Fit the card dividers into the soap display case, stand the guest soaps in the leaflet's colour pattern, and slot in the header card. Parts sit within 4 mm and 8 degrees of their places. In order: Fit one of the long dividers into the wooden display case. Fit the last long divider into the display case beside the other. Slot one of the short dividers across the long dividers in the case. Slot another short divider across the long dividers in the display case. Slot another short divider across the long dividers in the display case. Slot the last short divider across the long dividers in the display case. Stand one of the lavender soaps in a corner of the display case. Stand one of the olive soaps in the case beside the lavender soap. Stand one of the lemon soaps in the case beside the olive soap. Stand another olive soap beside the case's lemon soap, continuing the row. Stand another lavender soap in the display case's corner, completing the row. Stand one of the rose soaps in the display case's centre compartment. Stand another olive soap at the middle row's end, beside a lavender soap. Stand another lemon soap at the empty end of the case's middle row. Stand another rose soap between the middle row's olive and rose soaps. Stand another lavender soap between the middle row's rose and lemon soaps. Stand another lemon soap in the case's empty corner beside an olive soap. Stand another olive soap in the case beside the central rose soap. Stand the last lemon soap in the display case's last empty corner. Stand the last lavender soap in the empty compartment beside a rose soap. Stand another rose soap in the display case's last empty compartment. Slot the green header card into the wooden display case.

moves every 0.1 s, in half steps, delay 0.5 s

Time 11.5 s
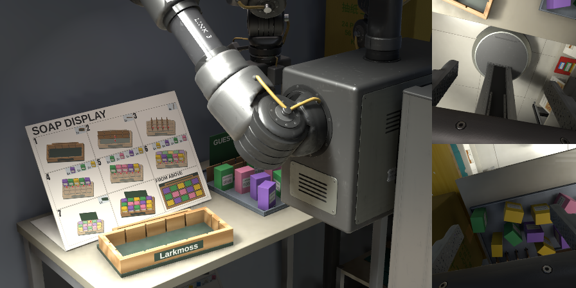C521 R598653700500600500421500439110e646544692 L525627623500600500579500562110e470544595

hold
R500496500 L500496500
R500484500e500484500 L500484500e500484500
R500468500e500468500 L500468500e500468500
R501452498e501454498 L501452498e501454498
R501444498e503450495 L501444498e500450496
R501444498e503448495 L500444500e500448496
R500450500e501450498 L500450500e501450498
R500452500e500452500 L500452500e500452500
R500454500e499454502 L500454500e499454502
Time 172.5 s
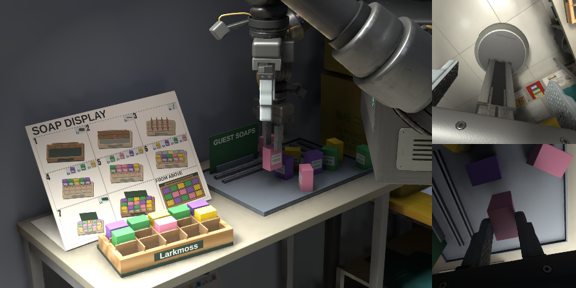C521 R535674699500600500562500421029e586577720 L521598556500600500512500599110e500515498

R401488387500506500500
R403490388500506500500e369496421
R401490387499506502500e375494413
R401490387499508502500e383490405
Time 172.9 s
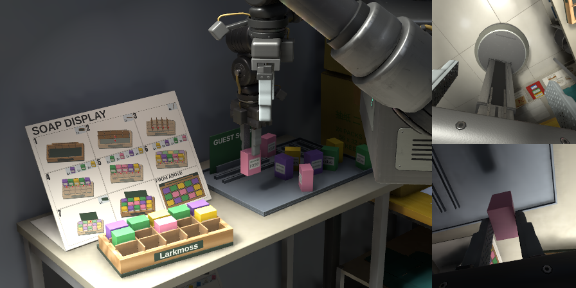C521 R518670681500600501559500419029e564575717 L521598556500600500512500599110e500515498

R399490386499508502500e393480394
R401488387499506502500e403478388
R400488389499506502500e413486384
R400490389500506500500e421496377
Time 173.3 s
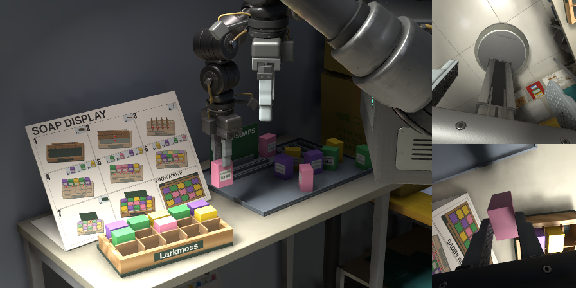C521 R499668659501600500555500417029e537576704 L521598556500600500512500599110e500514498

R404494393500506500500
R411498398501504503500
R430506418501504503500
R452514447
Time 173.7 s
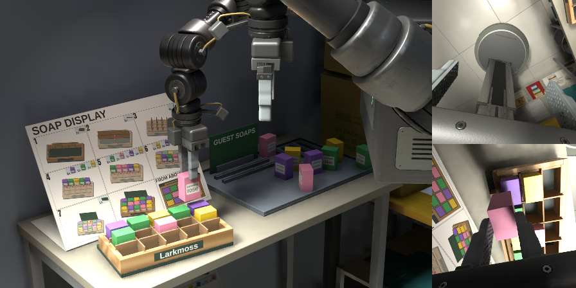C521 R480666637500600500552500414029e516572684 L521598556500600500512500599110e500514499

R476514476
R492508494
hold
hold
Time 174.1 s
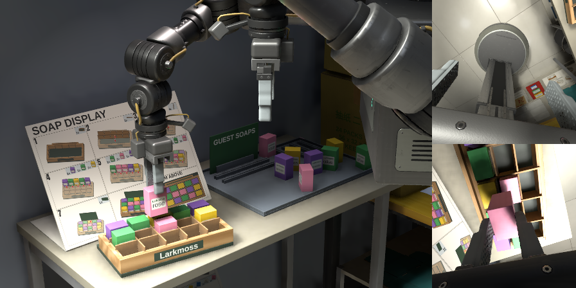C521 R461666615500600500548500412029e501573655 L521598556500600500512500599110e500515498

R500500500
hold
R501504498
R504512500
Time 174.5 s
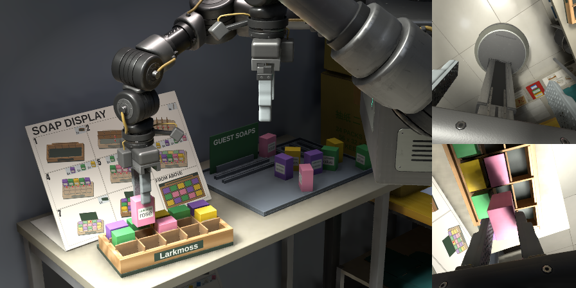C521 R458668612500600500547500412029e499575650 L521598556500600500512500599110e500515498

R504534502
R502554501
R502562501
R500554500
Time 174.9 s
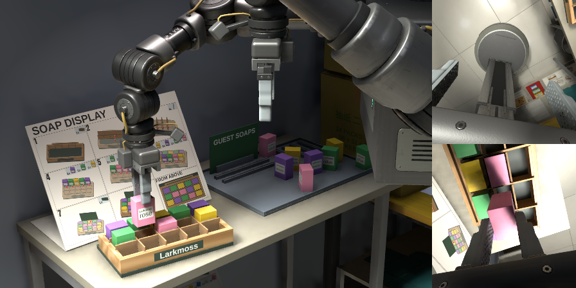C521 R458668612500600500547500412029e499575650 L521598556500600500512500599110e500515498

R500542500
R500530500
R501516498
hold
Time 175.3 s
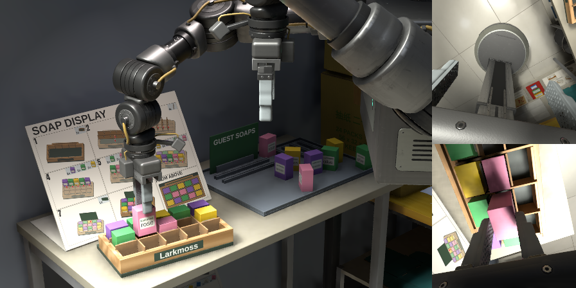C521 R458677612500600500547500412029e499581649 L521598556500600500512500599110e500515498

hold
hold
R502500501500500500515
hold
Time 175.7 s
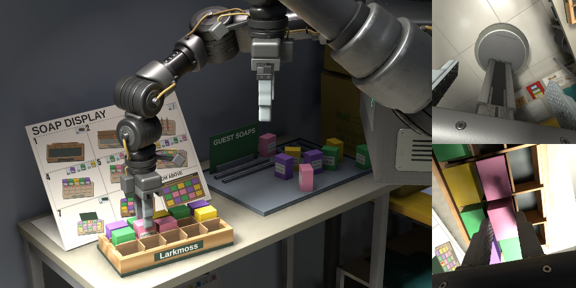C521 R458683612500600500547500412029e499585648 L521598556500600500512500599110e500515498

hold
R500498500
hold
hold
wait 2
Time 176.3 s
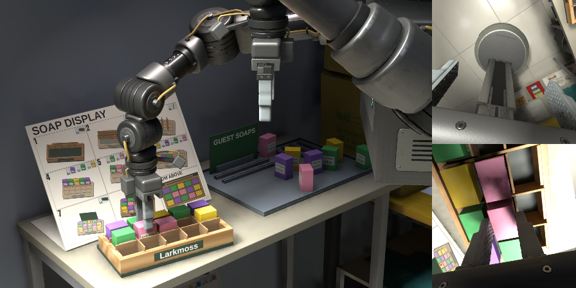C521 R459684612500600500547500412029e499586648 L521598556500600500512500599110e500515498

R503494504
R509486509e505480518
R527478526
R552478549
R576484573
R593490593
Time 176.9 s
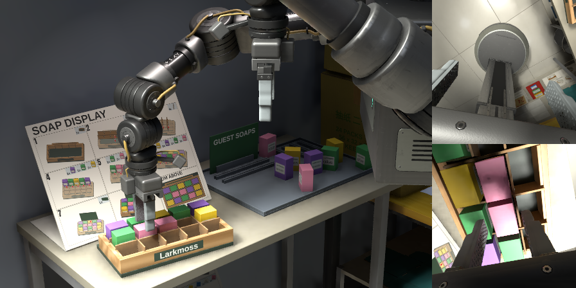C521 R458683612500600500547500412044e499586648 L521598556500600500512500599110e500515498

R602494599
R604498602e570486619
R605500600
R605500600
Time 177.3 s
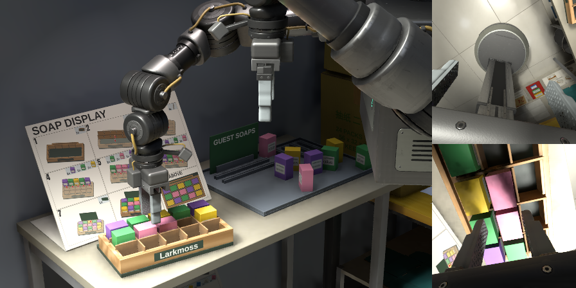C521 R465680618500600500548501412044e503582661 L521599556500600500512500599110e500515498

R606500599
R605500600
R606500603499498497500
R604500602
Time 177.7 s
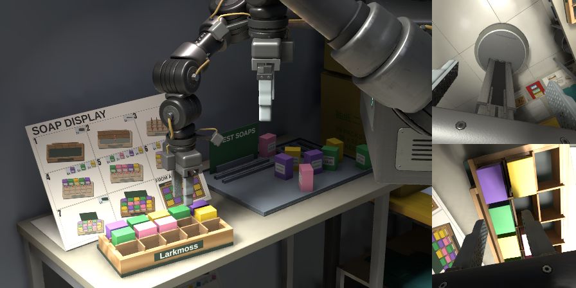C521 R484679637499600500548501412044e516580684 L521598556500600500512500599110e500515498

R603500600e629492574
R603500600e637490565
R605500600e648492557
R603500600500498500500e654496544
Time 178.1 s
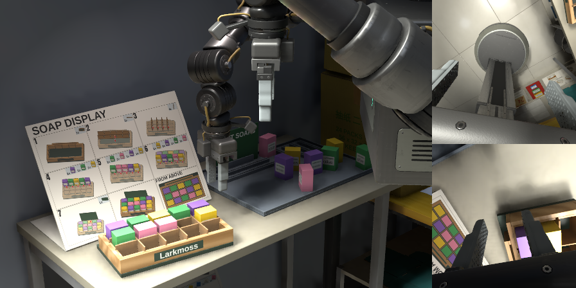C521 R504679657499600500548501412044e536579703 L521598556500600500512500599110e500515498

R605500600e657494532
R603500601
R604500602
R603502600
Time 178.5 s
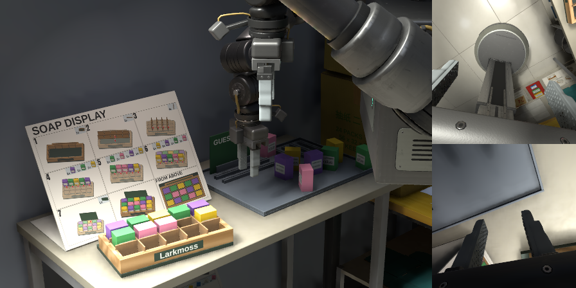C521 R521679674500600500549500413044e556578714 L521598556500600500512500599110e500515498

R601504596
R591510589
R571514571
R547518546
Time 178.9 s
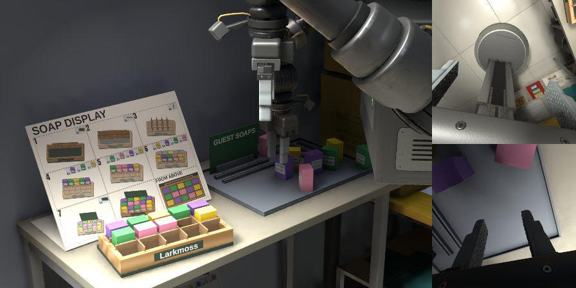C521 R543679696500600499549500413044e593577721 L521598556500600500512500599110e500515498

R524516524
hold
hold
hold
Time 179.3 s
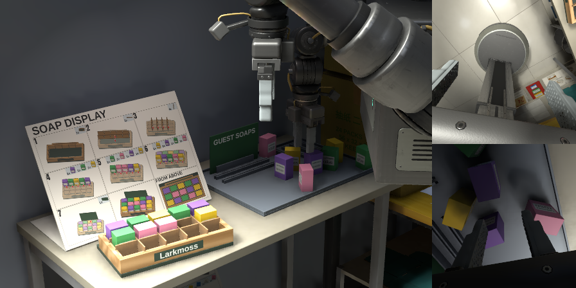C521 R560679712500600499549499413044e612577718 L521598556500600500512500599110e500515498

hold
R499506502
R497514501502502501500
R497522501
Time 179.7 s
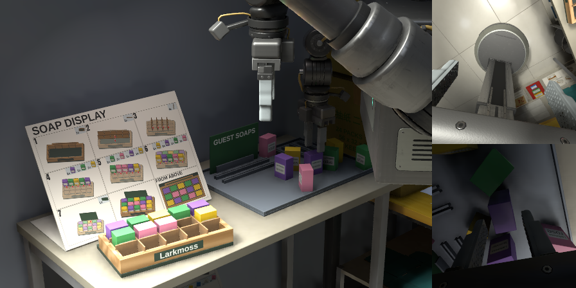C521 R567682718500600499549499413044e617577717 L521598556500600500512500599110e500515498

R500522500
R500514500
hold
hold
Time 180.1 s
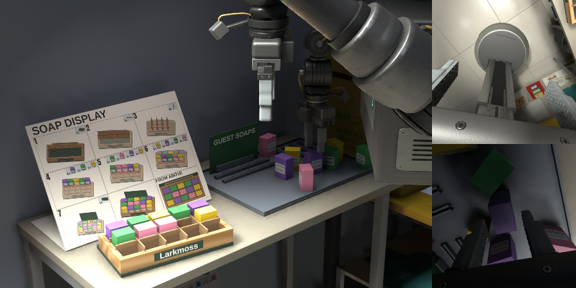C521 R567683718500600500549500413044e616577717 L521598556500600500512500599110e500515498

hold
R500500500500500500495
hold
hold
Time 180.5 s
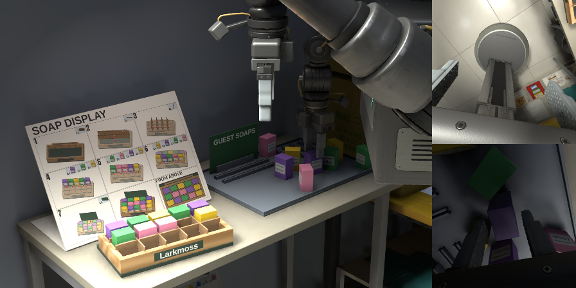C521 R566687719500600500549500413044e614577718 L521598556500600500512500599110e500515498

R500498500500500500495
hold
R500500500500500500495
hold
R500500500500500500495
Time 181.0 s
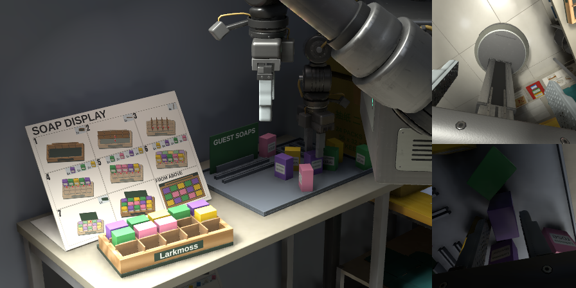C521 R566687719500600500549500413039e614577718 L521598556500600500512500599110e500515498

hold
hold
R500492500
R499480497
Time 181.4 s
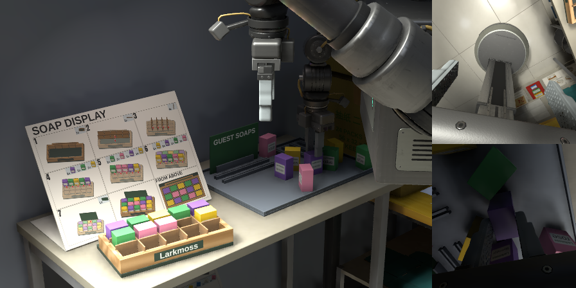C521 R566687719500600500549500413029e614577718 L521598556500600500512500599110e500515498

R499460497500500500505
R499438497e531502490
R493428492e526502492
R478434476e505502498
R457450451
R433462426
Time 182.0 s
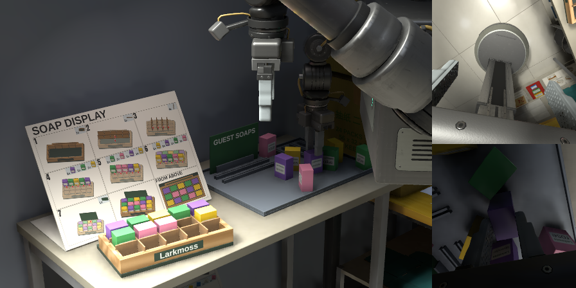C521 R566684719500600500549500413029e616577717 L521598556500600500512500599110e500515498

R414474406
R405484396
R404490393498502499500
R404494393
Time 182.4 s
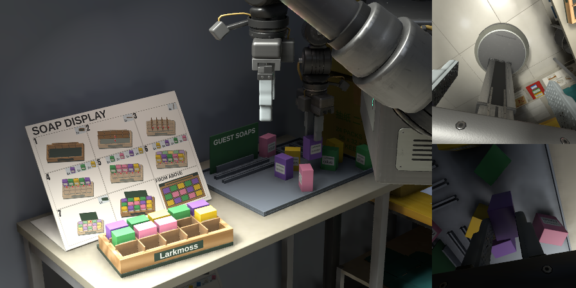C521 R565673717499600500548501413029e620577716 L521598556500600500512500599110e500515498

R404494393
R404496393e334494477
R404494393e337488465
R404494393
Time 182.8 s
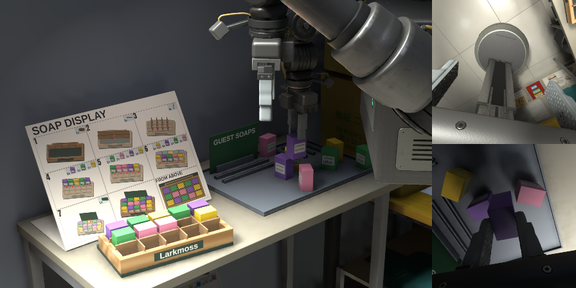C521 R550667701500600501548501413029e603576720 L521598556500600500512500599110e500515498

R404494393e346486438
R404494393e354478425
R405494396e367482417
R404494393e377488409
